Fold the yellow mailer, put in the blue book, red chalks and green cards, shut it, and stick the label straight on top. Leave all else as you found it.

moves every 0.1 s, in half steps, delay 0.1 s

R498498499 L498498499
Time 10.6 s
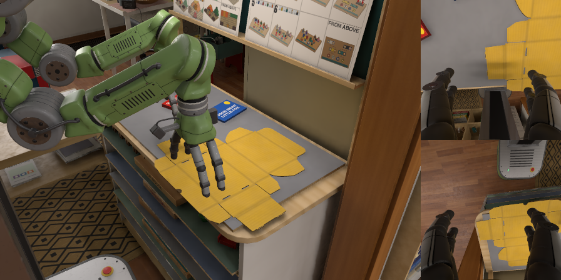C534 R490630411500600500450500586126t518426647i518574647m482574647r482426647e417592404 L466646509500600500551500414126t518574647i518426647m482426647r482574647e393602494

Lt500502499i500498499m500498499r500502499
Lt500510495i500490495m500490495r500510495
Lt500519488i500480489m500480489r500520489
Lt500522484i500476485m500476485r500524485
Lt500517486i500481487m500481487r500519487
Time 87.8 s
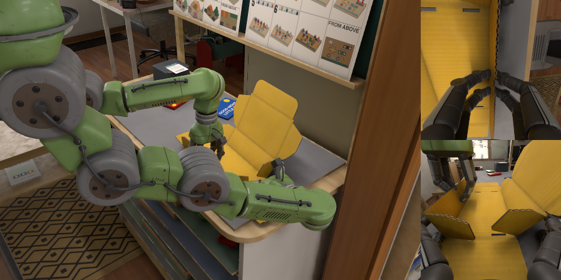C534 R525672455451528582586500551126t518399627i518589637m482589637r482409636e490617386 L493670468497600498413496450000t518507645i518495645m482496645r482508645e419606457

R493482494m500488508e487510494
R492486493i500504497m500487506e487510494
R490494493m500488504r500497498e487510494
R488498492500500500500m500489502
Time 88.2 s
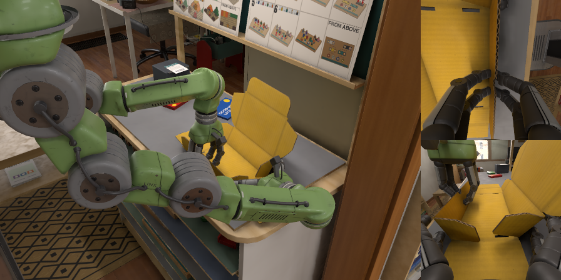C534 R524669454451528583586500551126t518399627i518594634m482575646r482406634e487619384 L493670468497600498413497450000t518507645i518495645m482496645r482508645e419606457

R487498494m500494500
R487498494t500502501i500497502m500496502r500503502
R488498492t500507505i500489507m500486505r500511507
Rt500511507i500481510m500475506r500519510
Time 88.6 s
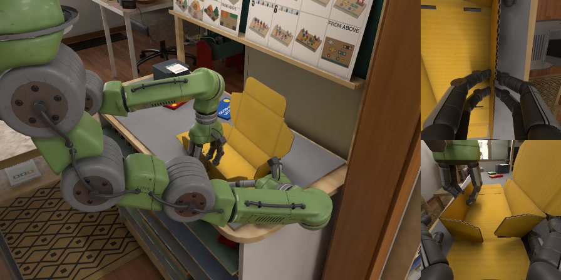C534 R522669452451528583586500551126t518400628i518594634m482572646r482407635e484620383 L493670468497600498413496450000t518507645i518495645m482495645r482508645e419606457

Rt500510506i500481509m500472505r500519508
Rt500513507i500480507m500471502r500520507
Rt500510506i500486505m500474501r500516506
R494504500i500491503
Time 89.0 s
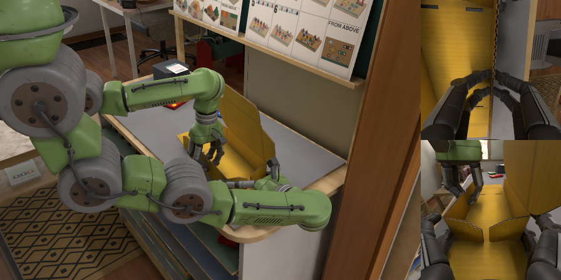C534 R522669452451528583586500551126t518415637i518571645m482562648r482421642e484620383 L493670468497600498413496451000t518507645i518495645m482495646r482507645e419606457

R494506500t500503502 Lm500539471r500462473
R494508500i500497501
R492508500
hold
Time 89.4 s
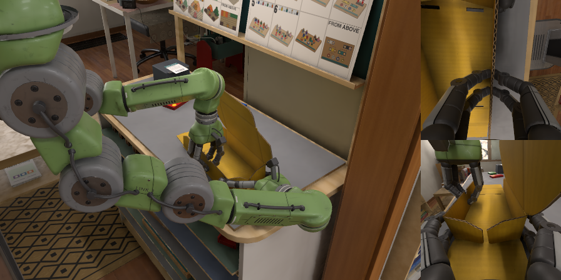C534 R522670452451527583586500551126t518420640i518564647m482561648r482420642e485620383 L493670468497600498413496451000t518507645i518495646m482495646r482507645e419606457

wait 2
Lt500475484i500532479m500532479r500470481
Lt500491496i500512495m500512495r500489496
Lt500501500i500499500m500500501r500500501
Lt500501500m500499500r500501500
Lt500501499i500499499m500499499r500501499
Lt500501499i500498499m500498499r500501499
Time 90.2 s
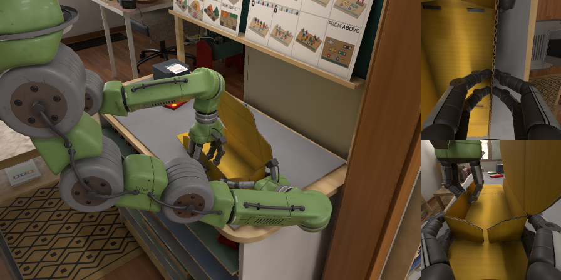C534 R522670452451527583586500551126t518420640i518564647m482562648r482421642e485620383 L493670468497600498413496450001t518510646i518493646m482493647r482509646e419606457

Lt500505500i500493500m500493500r500505500
Lt500514501i500485501m500484500r500513501
Li500486501m500486500r500513501
Lt500506501r500508501
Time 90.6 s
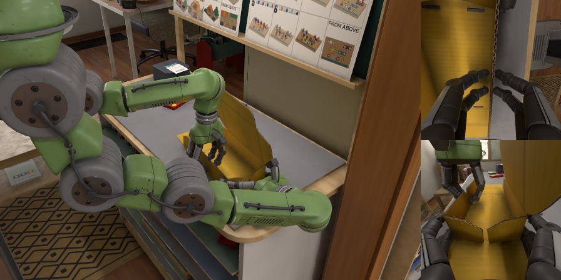C534 R522670452451527583586500551126t518420640i518564647m482562648r482420642e485620383 L493671468497600498413496450020t518520646i518484646m482483646r482517646e419606457

Lm500497500
hold
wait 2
L498496501t500501500
L498488501
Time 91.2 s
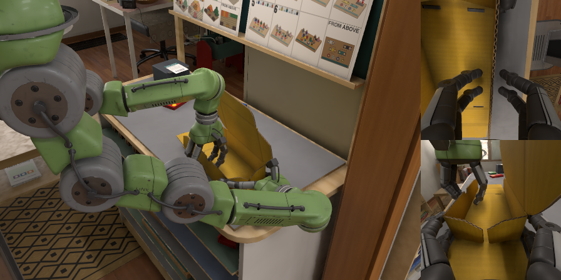C534 R522670452451527583586500551126t518420640i518564647m482562648r482421642e485620383 L493670468497600498413496450029t518522647i518477647m482477646r482523647e419606457

L498476501
L496460499
L496450499
L498444499
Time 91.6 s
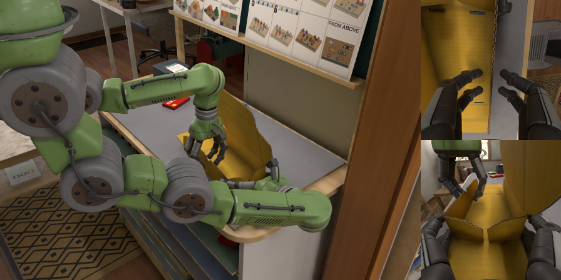C534 R522670452451527583586500551126t518420640i518564647m482562648r482420642e485620383 L493664467497600498413497450030t518523647i518477647m482477646r482523647e418603457

L498446506499500498500e503484503
Re498502499 L500460529492502485500e482514513
L499478554486506471500
L500484566484508462500
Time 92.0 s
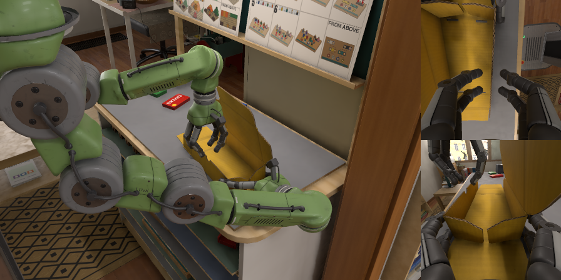C534 R522670452451527583586500551126t518420640i518564647m482562648r482420642e485620383 L494655471505600495413501451030t518523647i518477647m482477646r482523647e414604460

L501484569485508458500
Rr500516505 L501486569485506458500
L501488567484506460500
L502488565484506460500
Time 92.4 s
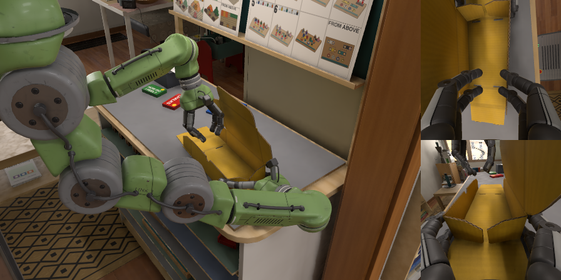C534 R522670452451527583586500551126t518420640i518564647m482562648r482421642e485620383 L495652485533593483414522454030t518523647i518477647m482477646r482523647e405610464

L503488563486506461500
L512486543491504472500
L523486521
L528488510
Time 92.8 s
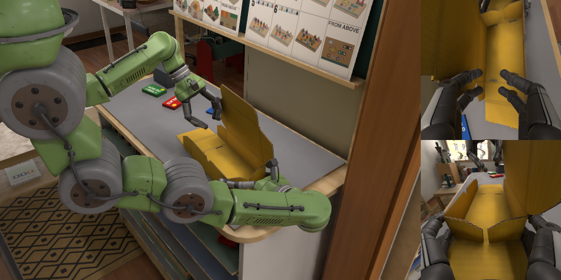C534 R522670452451528583586500551126t518420640i518564647m482562648r482420642e485620383 L498649496552582475419538455030t518523647i518477647m482478646r482523647e404612468

L528488510m500499501
L528490512
Ri500497501 L529492515
Ri500495501 L529494515
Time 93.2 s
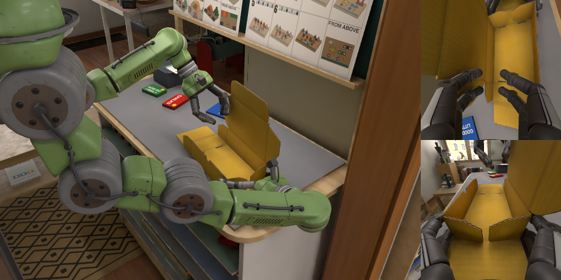C534 R522670452451527583586501550126t518419640i518567646m482562648r482420641e484620383 L504647498552582475419537455030t518523647i518477647m482479647r482523647e409610472

L529496515m500496501
L527502516
Rm500476502 L525504515
L521504512m500496500
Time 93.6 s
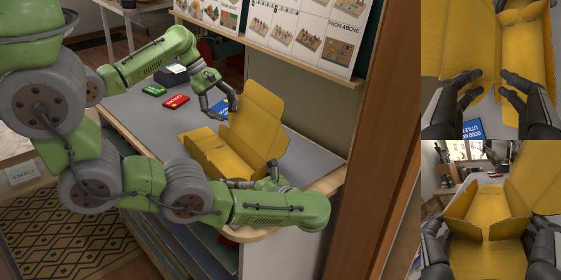C534 R522670452452528583587501550126t518419640i518568646m482562648r482419641e484620383 L510647502552582475419537455030t518523647i518477647m482479647r482523647e415608475

Ri500492502 Lm500495500
L485498494
Rm500477502 L460494480m500493501
L444496478m500494501
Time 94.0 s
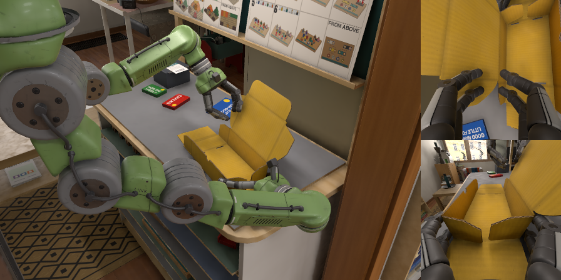C534 R522670452452528583587501550126t518418639i518568646m482562648r482419641e484620383 L510648502552582475419538455030t518523647i518477647m482477646r482523647e413609474

L438500484m500496501
Ri500496501m500477502 L437504494m500498501
L437508501499500504500
Ri500501500 L439514509496500515500m500502500
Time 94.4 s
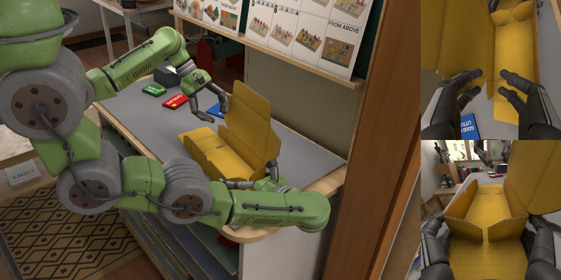C534 R522670452452527583586500550126t518419640i518563647m482561648r482420641e484620383 L498647499552582475419538455030t518523647i518477647m482473647r482523647e403611469

Ri500501500 L441520518492500529500m500504499
L444522521491500537500
L444524521491498537500
L444530519492498535500
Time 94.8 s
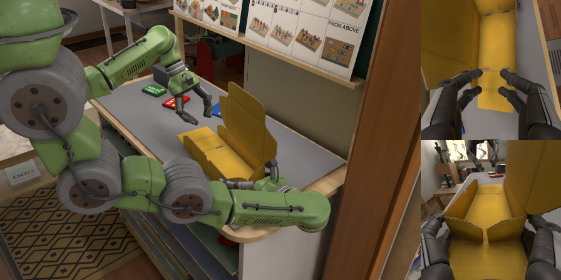C534 R522670452451527583586500550126t518419640i518564647m482561648r482420641e484620383 L486652502536589471414519453030t518523647i518477647m482476647r482523647e405607472

L446542514494498534500
L462556502495500524500
L478564489499500510500
Rr500517506 L489564488
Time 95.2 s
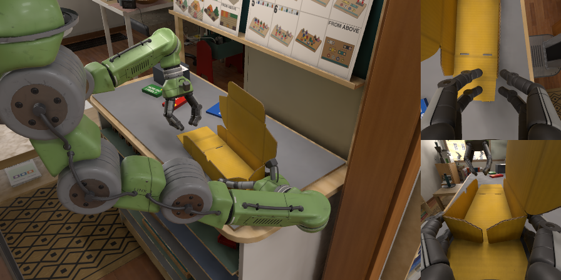C534 R522670452451528583586500550126t518419640i518564647m482561648r482420641e484620383 L476662504518592467412500452030t518523647i518477647m482477647r482523647e406608474

L497554495
L519532506500500500500
L539510516
L549500516499500502500
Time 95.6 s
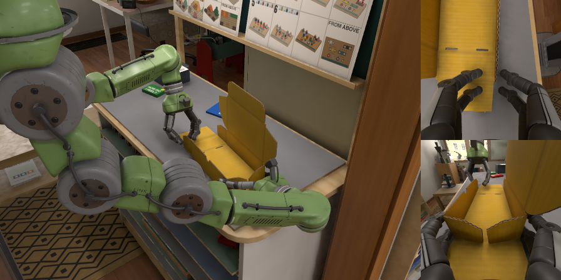C534 R522670452451528583586500550126t518419640i518564647m482561648r482420641e484620383 L478671504518593467412500452031t518523647i518477647m482477647r482523647e409610476

L551496511499500504500t500499500
L551494498498500506500
L547492482498498506500
L537494467497498503500t500497499
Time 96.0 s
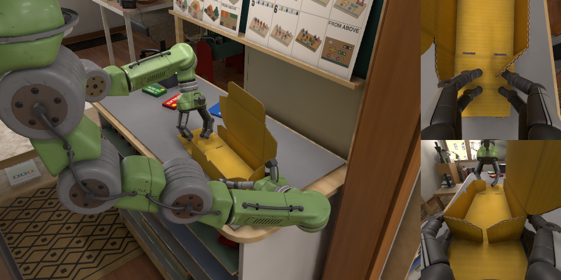C534 R522670452451528583586500550126t518419640i518564647m482561648r482420641e484620383 L489671505514593465412495452032t518525647i518477647m482477647r482523647e419606480

L527496456497500503500
L516496451495500509500t501497499
L509498446494500515500t501498500
L503500447491500518500
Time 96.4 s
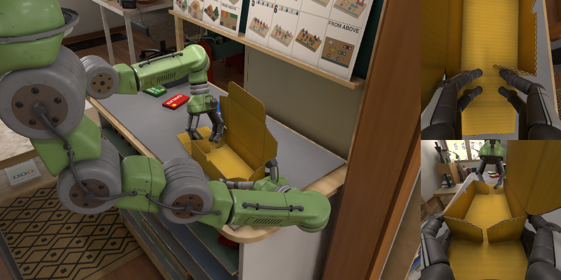C534 R522670452451528583586500551126t518419640i518564647m482561648r482420641e484620383 L494670496509592463413489452029t518521646i518477647m482477647r482523647e424604478

L498500456489500516500
L488500505497498497500t500502500
L478500556504498478500
L472498583510500474500t500502501
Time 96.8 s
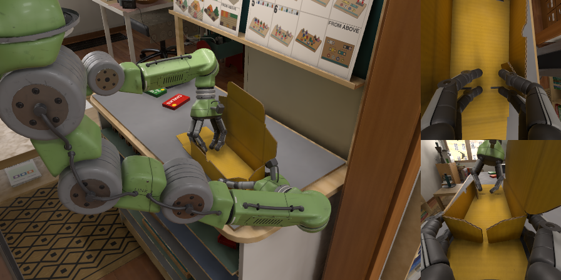C534 R522670452451527583586500551126t518419640i518564647m482561648r482420641e484620383 L493671493506591459414484452028t519521646i518477647m482477647r482523647e422604479

R496504501 L476496589510500480500
Rr500518506 L490498587501500482500
L498502580487500482500
L504506572474500482500
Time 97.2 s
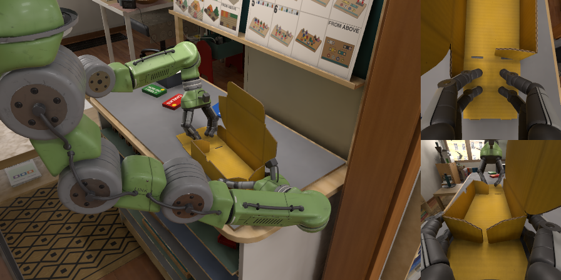C534 R522670452451527583586500551126t518419640i518564647m482561648r482420641e485620383 L490670510520590461412499452030t519523647i518477647m482477647r482523647e419605487

L513506564470500483500
L537502552481498488500
L559496534
L555496491
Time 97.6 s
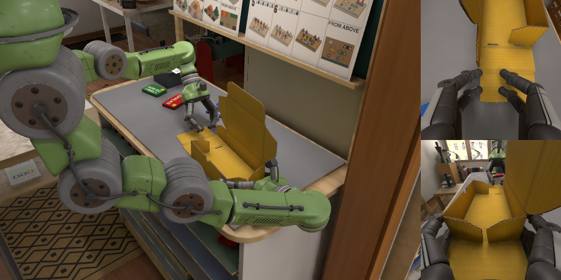C534 R522670452451528583586500551126t518419640i518564647m482561648r482420641e484620383 L495671523529579447412499452030t519523647i518477647m482477646r482523647e428598503

L536500454
Rm500479502 L499502446506500502500
L472500459506500502500
L471500477504500501500
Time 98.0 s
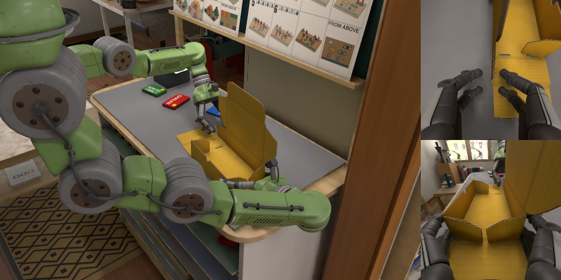C534 R522670452451527583586500551126t518419640i518564647m482560648r482419641e484620383 L500671516528581449412500452030t519523647i518477647m482477646r482523647e427601495

hold
hold
Le495540496
L499498498
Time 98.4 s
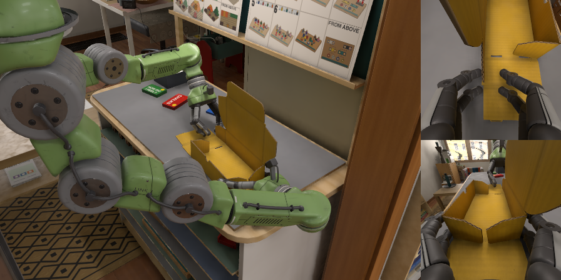C534 R522670452451527583586500551126t518419640i518564647m482561648r482419641e484620383 L498671514528582450412500452030t519523647i518477647m482477646r482523647e425602494

Rr500519507
L488500490504500499500
L474500476513500499500e463536456
L466500459523500500500e447550433
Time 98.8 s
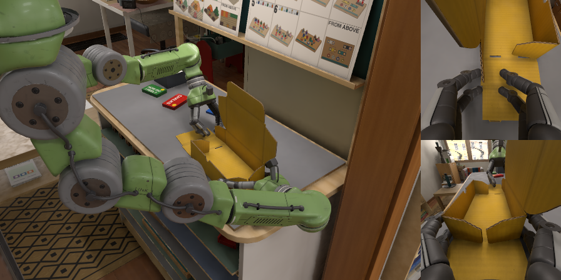C534 R522670452451528583586500551126t518418640i518564647m482560648r482419641e484620383 L496671512528584453413502452031t519523647i518476647m482477646r482522647e422605490

Rm500480501r500520507 L472498452531498501500
Rt500502501 L492496450532498497500i500502500r500501500
L511496449529498492500
L525496449522500488500
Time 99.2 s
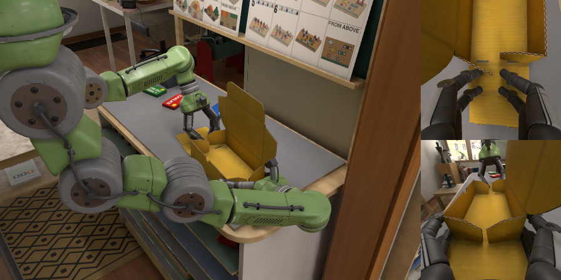C534 R522670452451527583586500551126t518419640i518564647m482561647r482420641e485620383 L494671503531591473414515452029t519523647i518478647m482477646r482523647e412613474

Rm500479502 L532496453515500484500
L539498459512500481500
L544504465510500480500t500500499i500499500
L531502478
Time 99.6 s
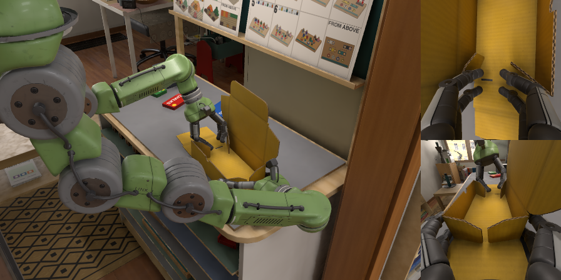C534 R522670452451528583586500551126t518419640i518565647m482561647r482419641e485620383 L502671495542589483416530454027t519522647i518479646m482477646r482523647e409617468

L506498500497500503500i500497500
Ri500496501 L483494516486500521500t499501500
L466492532477500535500
L451490546472502533500i500497501
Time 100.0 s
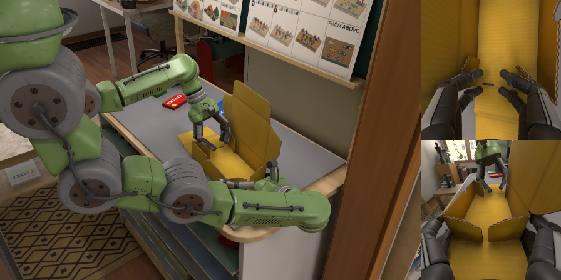C534 R522670452451528583586501550126t518419640i518565647m482562647r482420641e484620383 L500670497531592475414517452029t518523646i518478646m482477646r482523647e414613472

Ri500498500r500519506 L441488560467502520500i500497501
Ri500499500 L433492572463502504500
L431494580463502491500t501500500i500501500
L432498582467500486500
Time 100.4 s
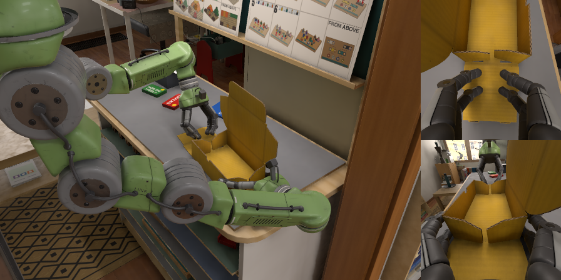C534 R522670452451528583586500550126t518419640i518563647m482561647r482420641e484620383 L487668510527584453412500452032t518523646i518476647m482477646r482523647e415607486

Rm500478502e504498501 L433500587469500485500e487502580
L441506583476500489500
L451512577486500492500
L464514560493500496500
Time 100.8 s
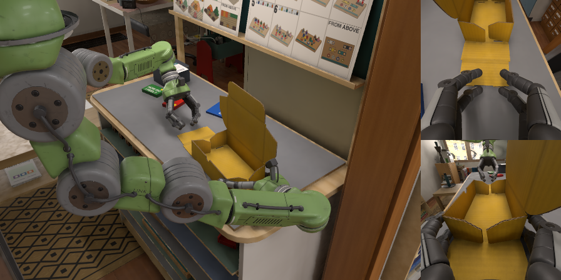C534 R522670452451528583586500550126t518419640i518563647m482561647r482420641e484620383 L475669526534571439413500452030t519523646i518477647m482477646r482523647e413606501

L473516542
L485512523
L493504508
hold
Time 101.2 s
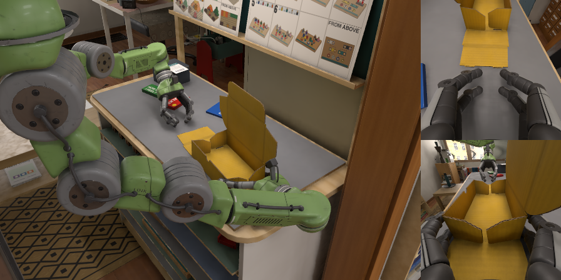C534 R522670452451528583586500550126t518419640i518563647m482561647r482420641e484620383 L471672532534570438412500452030t519523646i518477647m482477646r482523647e412604507

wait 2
Rt500501500
hold
L497496497
hold
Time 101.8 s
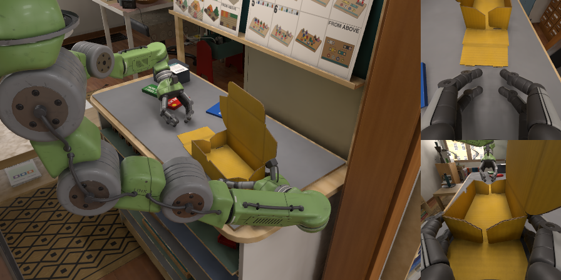C534 R522670452451528583586500550126t518419640i518563647m482561647r482420641e484620383 L471672532534571438413500452030t519523646i518477647m482477646r482523647e412604507

L497496497
hold
hold
L499500498
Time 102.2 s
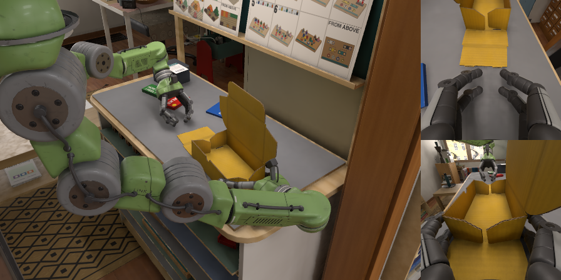C534 R522670452451528583586500550126t518419640i518563647m482561647r482420641e484620383 L470671532534571438413500452030t519523646i518477647m482477646r482523647e412604507

R496502499 Lt500496500i500504499m500504500r500496500
R496498499506498502500 Lt500495499i500510497m500508498r500491498
R497494497509498505500 Lt499500500i500501500m500501500r500499500
R499486496513500506500 Lt500498499i500504499m500504499r500496499
R502480494515500506500 Lt500487495i500517493m500518493r500482493
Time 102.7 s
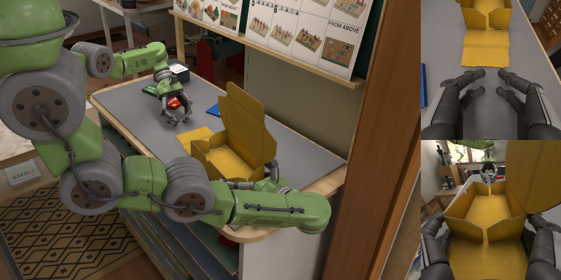C534 R522669452450523584586501551126t518419640i518563647m482561647r482420641e486620383 L471671532534571438413500452023t518520646i518482646m482481646r482518646e412604506

R500484494513500506500 Lt500500501i500500501m500499500r500500501
R500488494509500505500 L500498494t500503502i500494502m500495502r500506502
L504498487i500490504m500490504
L509500476
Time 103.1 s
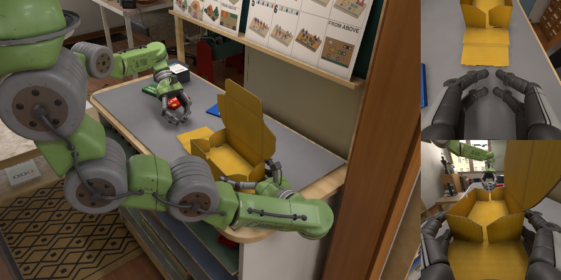C534 R522666451450515585586500551126t518419640i518563647m482561647r482420641e488619383 L471671531534571438413500452018t518518646i518484646m482484645r482516646e412605506

L516500465500502500500
R498500499 L517502461
R498504501497500497500 L516500467
R497508503493500496500 L512498474
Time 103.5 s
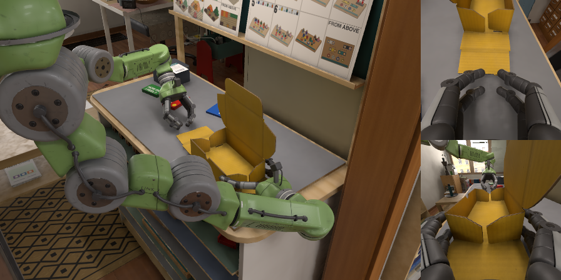C534 R522667451450515585586500551126t518419640i518563647m482561647r482420641e488619383 L474672525533571438412500452021t518519646i518482647m482481646r482519646e413607501

R495512503488500492500 L508490479
R493514502486500492500 L508484479503504497500
R495512503490500493500 L511476476509512490500
R498508501493500496500 L512472472513522483500
